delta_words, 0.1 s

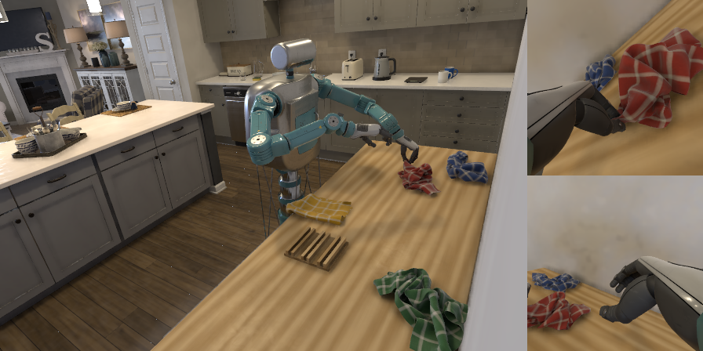R 406 494 1240, 56 77 30, 78 -37 -51, 40, tips 15 20 124, 21 75 125, 4 74 126. L 632 716 1499, 0 100 0, -90 0 44, 0, tips 13 -38 125, 17 -51 126, 3 -48 126. Base. Camera 1616, -5 43 90, 99 11 0

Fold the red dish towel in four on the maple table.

R right 0 close 1t500500500m500500500 L up 20 tipaway 0t504473489i503517493m501508496 B500500500
